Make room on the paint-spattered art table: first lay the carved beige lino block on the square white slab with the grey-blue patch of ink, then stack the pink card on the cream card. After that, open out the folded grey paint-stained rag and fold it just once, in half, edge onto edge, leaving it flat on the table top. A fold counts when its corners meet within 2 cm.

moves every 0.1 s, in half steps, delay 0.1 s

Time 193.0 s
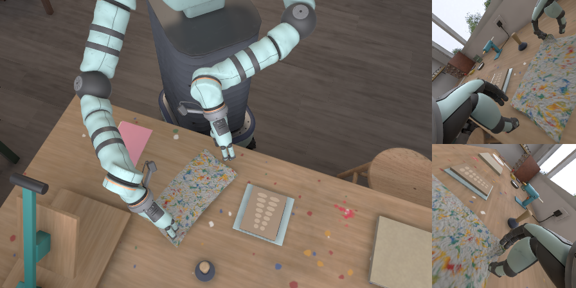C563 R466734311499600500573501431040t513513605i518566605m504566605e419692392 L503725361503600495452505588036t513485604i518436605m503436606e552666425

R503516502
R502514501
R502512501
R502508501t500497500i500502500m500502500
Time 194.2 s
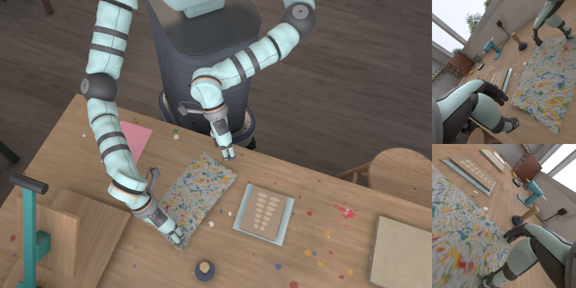C563 R467740309499600500573501431078t513494603i518585604m503584604e422693391 L503726361503600495452505588036t513485604i518436605m503436606e552666425

R506498499t500515502i500490501m500494501
R506498499t501519501i499487501m500492501
Rt501517501i499488501
R502498501t501510499i500492500m500495500
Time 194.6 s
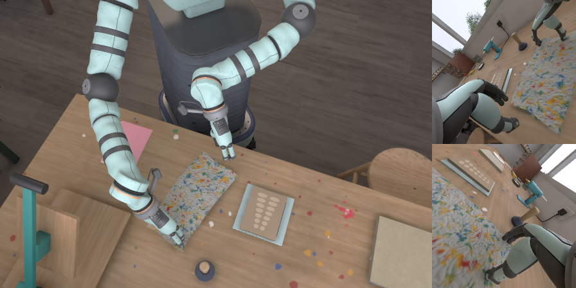C563 R468740308499600500573500431060t513505605i518576605m503580605e424692391 L503725361503600495452506588036t513485604i518436605m503436606e552666425

R502492501t500505499m500496500
R500482503t500502499m500495500
R500466503t500501500i500496500m500494500
R500456503t500493500i500503500m500498500
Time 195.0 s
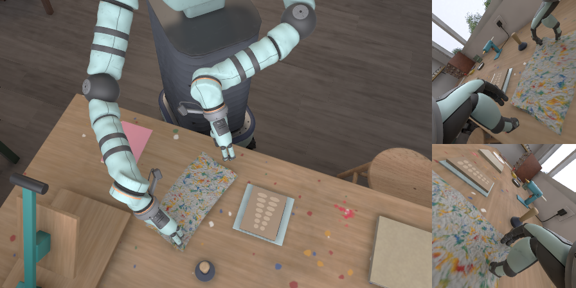C563 R469739308499600501573501431045t513514604i518569606m503574605e424692390 L503726361503600496452505588036t513485604i518436605m503436606e552666425

R500454503t500487500i500509500m500505500
R502456504t500486500i500511500m500509500
R500462503
R500472503
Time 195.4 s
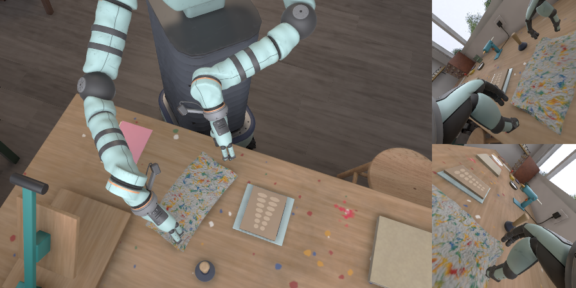C563 R469729308499600500573501431062t513502605i518577606m503577605e421689389 L503725361503600495452506588036t513485604i518436605m503436606e552666425

hold
R500492503
hold
hold
